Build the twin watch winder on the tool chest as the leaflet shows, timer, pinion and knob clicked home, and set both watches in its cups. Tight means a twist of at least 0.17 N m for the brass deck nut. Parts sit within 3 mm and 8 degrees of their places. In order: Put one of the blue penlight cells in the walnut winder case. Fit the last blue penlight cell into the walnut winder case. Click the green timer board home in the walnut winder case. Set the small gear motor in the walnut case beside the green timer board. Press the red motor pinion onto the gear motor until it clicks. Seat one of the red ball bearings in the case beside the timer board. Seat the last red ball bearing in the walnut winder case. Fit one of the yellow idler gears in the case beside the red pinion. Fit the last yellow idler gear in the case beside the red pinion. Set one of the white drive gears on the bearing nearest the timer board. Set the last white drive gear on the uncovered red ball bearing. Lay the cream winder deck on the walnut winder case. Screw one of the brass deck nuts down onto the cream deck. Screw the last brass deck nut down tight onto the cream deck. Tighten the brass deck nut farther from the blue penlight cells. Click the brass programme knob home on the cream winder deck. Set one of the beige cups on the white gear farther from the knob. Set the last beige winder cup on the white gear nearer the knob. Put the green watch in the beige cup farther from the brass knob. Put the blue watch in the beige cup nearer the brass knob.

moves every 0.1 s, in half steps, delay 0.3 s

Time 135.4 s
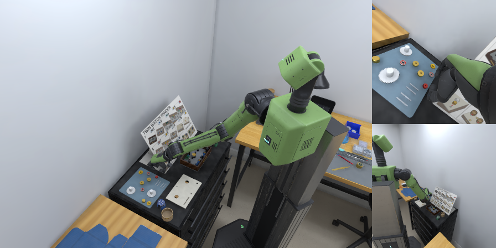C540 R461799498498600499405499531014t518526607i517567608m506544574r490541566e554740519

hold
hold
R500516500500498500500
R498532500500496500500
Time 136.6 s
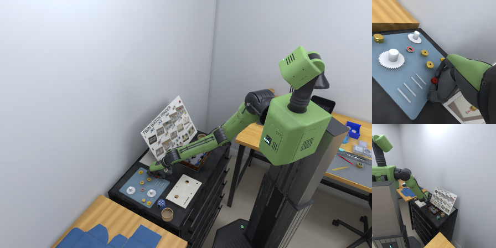C540 R460812499500600500403500523014t518526607i517567607m506544574r490541566e552741514

R502502500i500495500
R502502500i501495500
Rt500501500i501495500
Rt500501500i501495500
Rt500502500i500495500
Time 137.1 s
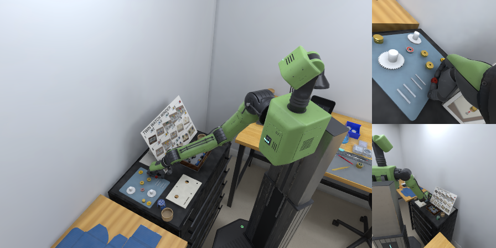C540 R460812499500600500403500524007t518531607i518563608m506544574r490541566e552741514

Ri500498500
Rt500501499i500498499r500500499
Rt501503498i501497498m500500497r500500497
Rt501504497i501496497
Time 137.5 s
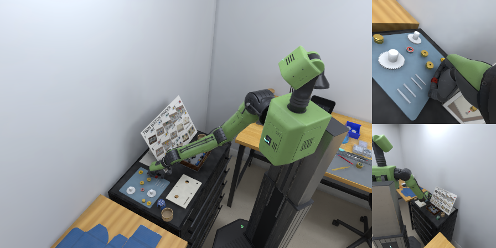C540 R460812499500600500403500524005t517532607i518560608m506544574r490541566e552741514

Rt501505498i501495498m500500497r500500497
Rm500500497r500500497
Rt500504499m500500497
Rm500500497r499500497
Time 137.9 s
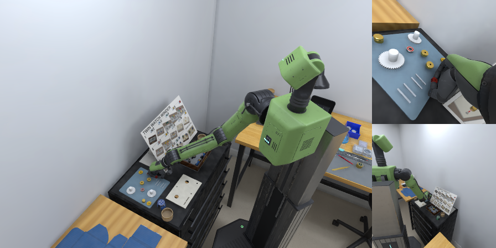C540 R460812499500600500403500524003t518533606i519560607m506544571r490541563e552742514

Ri501494498m500500497r499500497
hold
R502498500m500500497r500501497
R502486500500502500500
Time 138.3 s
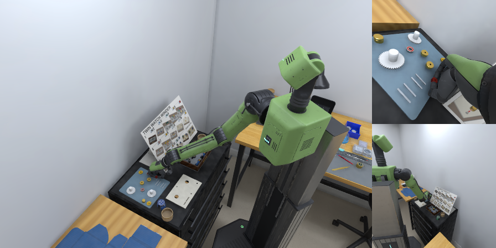C540 R460812499500600500403500524003t518533606i519559607m506544568r490541560e552741514

R500466500500506500500
R498442500500510500500m500501498r500501499
R500428500500514500500
R500430500500514500500
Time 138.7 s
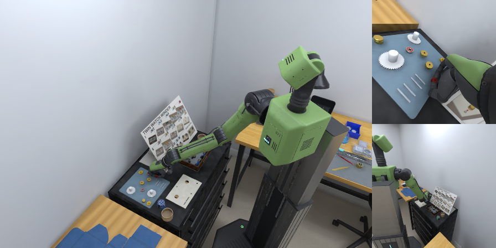C540 R461810499500600500403500525003t518533606i519559608m506544565r490542557e552741515

R500442498500510500500
R500466498500506500500
hold
hold
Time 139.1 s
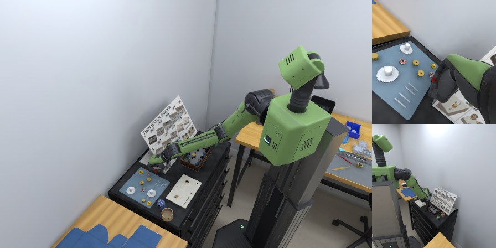C540 R461796499499600500406499534004t518533606i519559608m506545563r490543556e553740519

R500500500
R504500499
R526500501499504496500
R553502503499508494500
R579504506497512492500
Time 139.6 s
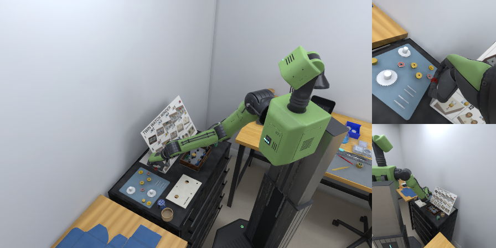C540 R461793499499600500407499536004t518533606i519559608m506545563r490543556e553739520

R600508507497516490500
R608508508496520488500
R606510510496524486500
R603510515496528486500
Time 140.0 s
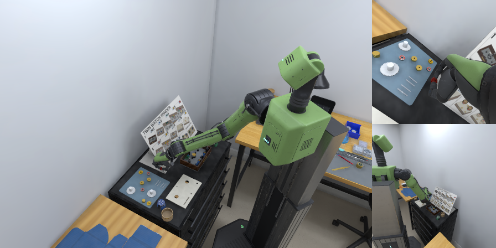C540 R471794499503600499409503541004t518533606i519559608m506545563r490543556e559740524

R602510521498530488500
R591508528499532490500
R579508536501534492500
R566506540503534494500
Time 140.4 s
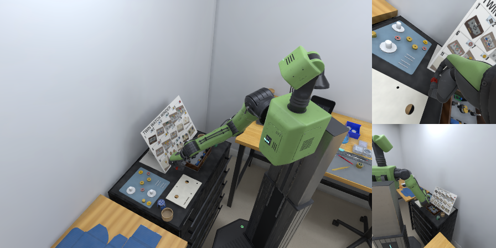C540 R494795502511599495418512555004t518533606i519559608m506545563r490543556e572739531

R552506544506534497500
R537506550508534499500
R527506555510532503500
R518506556511532505500
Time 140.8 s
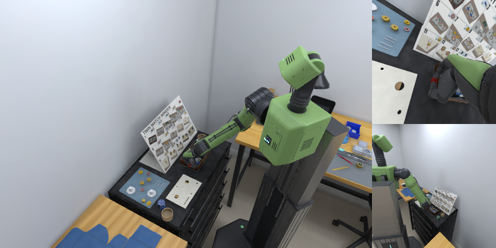C540 R513797510514599492437515576004t518533606i519559608m506545563r490543556e582734539

R512504559511532507500
R504502560511530509500
R498504561511530511500
R494506561512530513500
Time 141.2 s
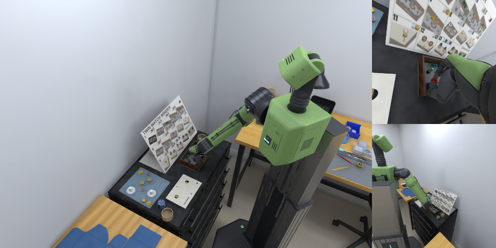C540 R518798522510599496457508590004t518533606i519559608m506545563r490543556e583730544

R493508557512530513500
R494514543507524509500
R495518527505518505500
R498512514502510502500
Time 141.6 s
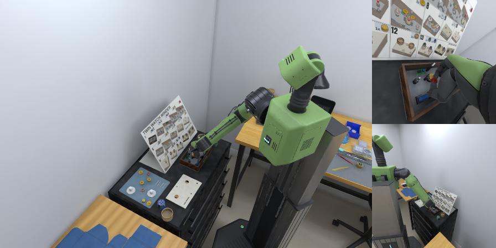C540 R517800535502600503478498597004t518533606i519559608m506545563r490543556e581727547

hold
hold
hold
R502506500500502500500
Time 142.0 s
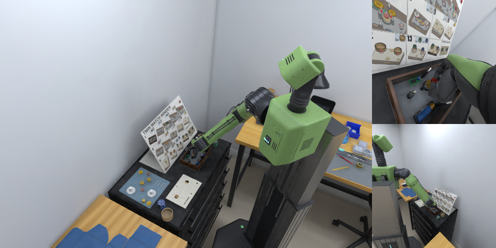C540 R516803540499600505489495599004t518533606i519559608m506545563r490543556e580728546

R500512498498504500500
R500514498498506500500
R500512500
hold
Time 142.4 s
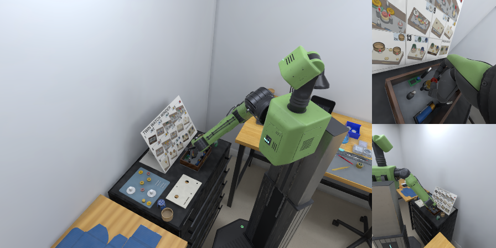C540 R517804540499600505491495599004t518533606i519559608m506545563r490543556e580729546

hold
hold
Rt500502499i500497498
Rt499500500i500499500
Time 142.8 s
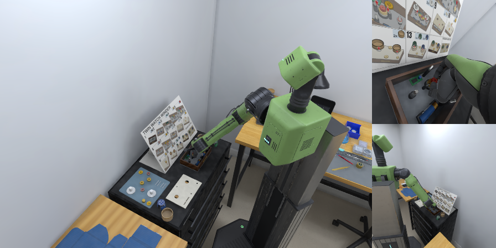C540 R516805540499600504492496600004t518533606i519559608m506545563r490543556e580730545

Rt500498500i500502500
Rt500496501i500503500
Rt500495501i500504499
Rt500496500i500504500
Rt500499499i499503500m500499505r500499504
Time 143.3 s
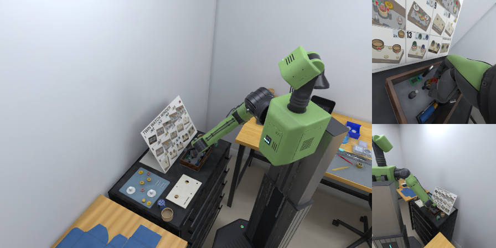C540 R516805540499600504492496600006t517532607i518561608m506545563r490543556e580730545

Rm500498507r500499505
Rm500498508r500500506
Rm500500506r500499506
R500496498m500501504
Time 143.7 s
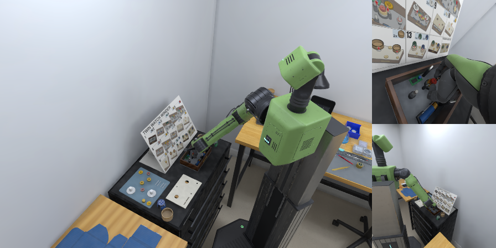C540 R517805540499600504492496600012t518527607i518565608m506544564r490542557e580730545

R500488498502494500500r500499503
R500486500502492500500
Rm500500501
R502498498r500500501
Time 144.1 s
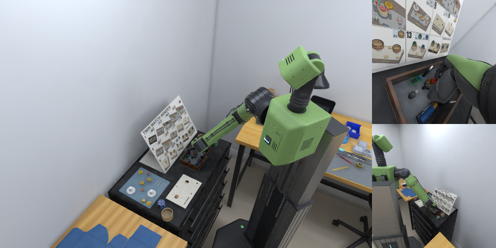C540 R516805540499600504492496600011t518528606i517565608m506543573r490541564e580730545

hold
R500500498500500500500
R500500500t500505500i501495500
hold
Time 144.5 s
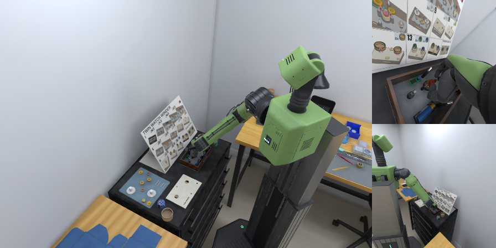C540 R517803540499600505489495599011t518528606i517565608m507543574r490541566e580728546

Ri501495500
Rt500502500i500495500
Ri500495500
Rt500502500i500495500
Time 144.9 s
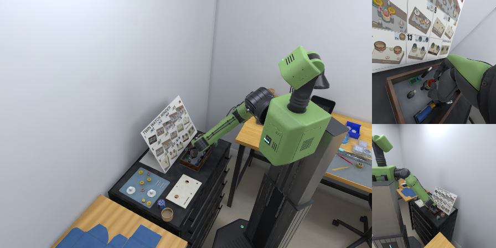C540 R517803540499600505489495599004t518532606i518561608m507543574r490541566e580728546

Rt500503500i501495500
Rt500503500i501495500
Rt500503500
Rt500503500
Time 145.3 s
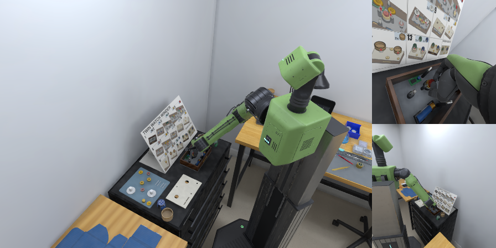C540 R517803540499600505489495599000t518535606i519555608m507543574r490541566e580728546

Rt500503500
Rt500504500
Rt500505500
Rt500501499i500498499
R500502500500498500500t500502498i500496498m500500498r500500498
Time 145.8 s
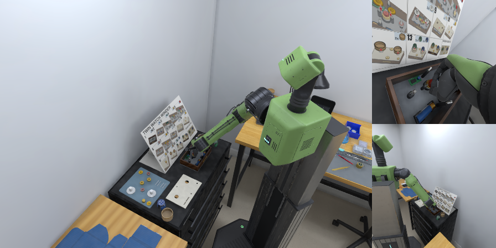C540 R517803540499600505489495599000t518539607i519552608m507543574r490541566e580728546

R502508500498496500500m500500497r500500497
R502510500498496500500m500500497
R502510500498496500500m500500497r500500497
R502512502498496500500t501505498i501496498
R502514502496494501500t502510495i502491495m500500497r500501498
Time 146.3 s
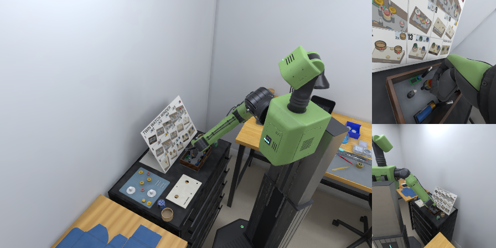C540 R517804540499600504487496599000t517540606i519551608m507544572r490541565e580728546

R503516504t503515491i503487491m500500497r500501497
Rm500500497
Rm500500497r500501497
Rm500500497r500501497
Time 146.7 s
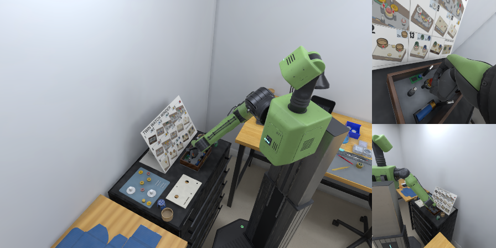C540 R517805540498600502484497599000t517540605i520551606m507544569r490541562e581728547

R501510504500498498500
R501502504500496498500m500501498r500501498
R500496502502496498500
R500492500
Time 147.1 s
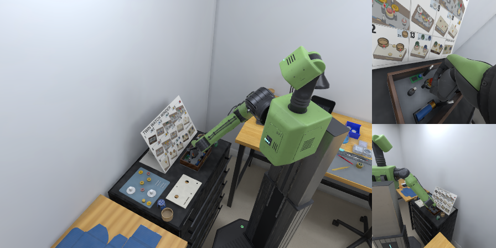C540 R517805540498600502483498599000t518541605i520551606m507544565r490543557e581727547

R500490498m500501499
hold
hold
hold
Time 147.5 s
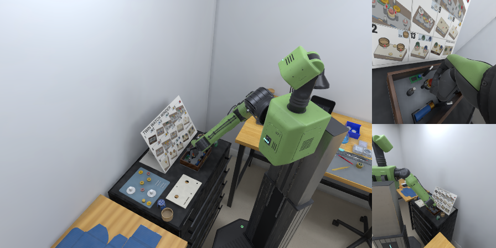C540 R517804540499600502481497598000t517540606i519550607m507545563r490543556e581727548

hold
hold
R500490500500494500500t502514491
R500478500500486502500t501508495i501494495m500500502r500499502
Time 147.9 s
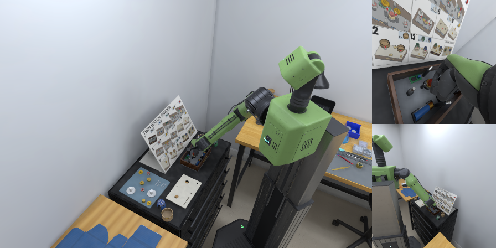C540 R517803540499600503481497598000t517540606i519550607m507546563r490543556e581726548

R500468500502482502500t500497500i499507500m499498507r500497506
R500462500502480502500t500489499i498515501m499497509r500499507
R500466500502480502500t500486501i496516502m500499508r500499506
R500474500502484502500m500500505r500499505
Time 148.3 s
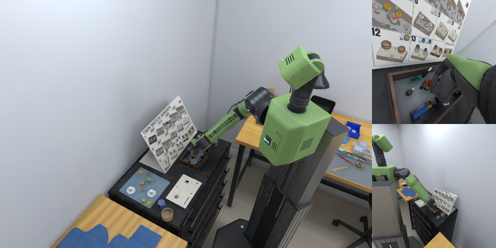C540 R517801540498600503476497597000t518541605i521550607m507546563r490543556e582724550

R500486500i499504500
R500496500500498500500t500499501i499501500
Ri499500500m500500501
hold
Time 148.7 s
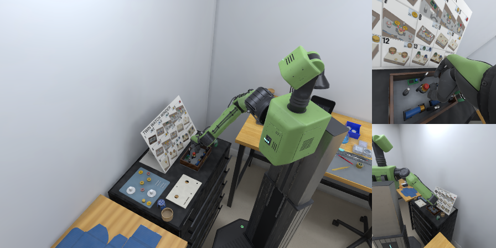C540 R517794540496600505463494593012t518528606i518566608m506543573r490540565e581716557

Rt500501500i500499500 B500500502
B500500511
B500500529
R498500496 B500500546
B500500556
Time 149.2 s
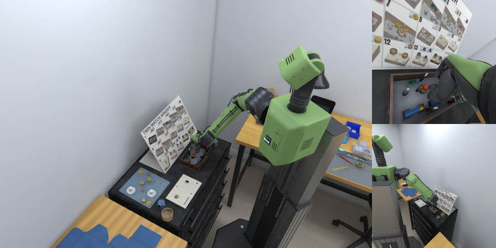C540 R516794540496600504462494592012t518528606i518566608m506543574r490540566e580716557

B500500555
B500500545
B500500528
hold
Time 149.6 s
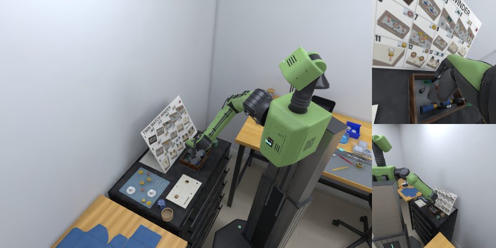C540 R508794528496600504452495587011t518528606i518566608m506543574r490540566e569717552

R502500504
R502500502
hold
hold
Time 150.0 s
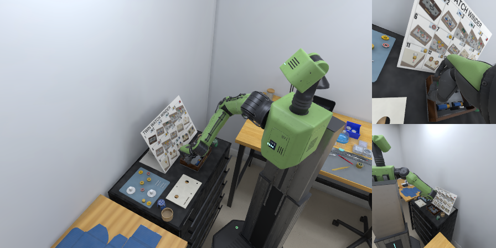C540 R502794517495600504444494583011t518528606i518566608m506543574r490540566e561716548

R492490497500494502500t499496500i499503500
R481484492498488504500i499504500
R452492476493488508500
R423504464489494509500t500498500
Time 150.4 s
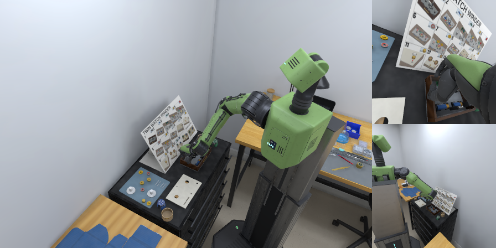C540 R502794518495600504444494583011t518528606i518566608m506543574r490540566e561716548

R405508455487496513500
R403504453485496513500
R405498453487496513500
R405494457489496511500
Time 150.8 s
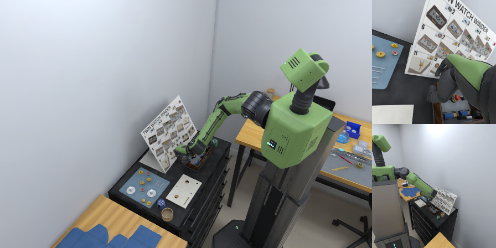C540 R492793514490600499439495579017t517524606i517570608m506543574r490540566e557717546

R400496464493494508500
R400502474502492502500
R408510493513490491500
R421518510519488483500
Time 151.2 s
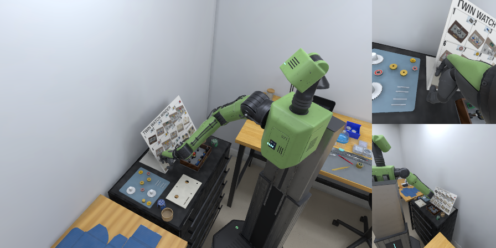C540 R471793503482598489437497577018t517524606i517570608m506543574r490540566e550726536

R448524522520490479500
R472530526516490479500
R491540519509488485500
R499544510500488494500
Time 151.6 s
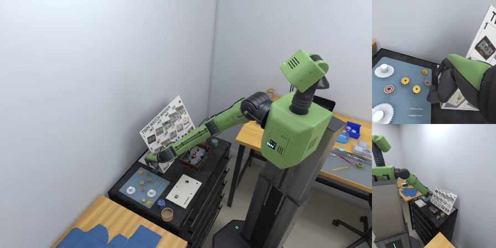C540 R452796501488599495431496572018t517524606i517570608m506543574r490540566e539731521

R502530504498492498500
R502510502500496500500
hold
hold
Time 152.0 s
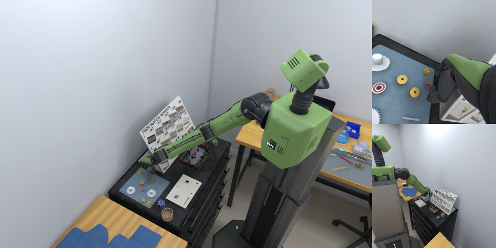C540 R448805505500600501425499566018t517524606i517570608m506543574r490540566e534733513

hold
hold
R500516500498496500500
R500532500498492500500
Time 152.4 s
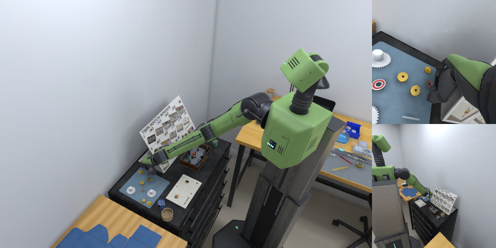C540 R448805505500600501424499565018t517524606i517570608m506543574r490540566e534733513

R502536500498490498500
R502528498498492498500
R500516498
R500506500
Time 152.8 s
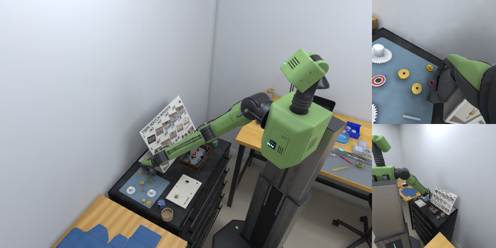C540 R448811505500600500421501561018t517524606i517570608m506543574r490540566e534734511

R502504500500498500500
hold
R500504498t500504500i500497501
R500502498t500505500i500496501
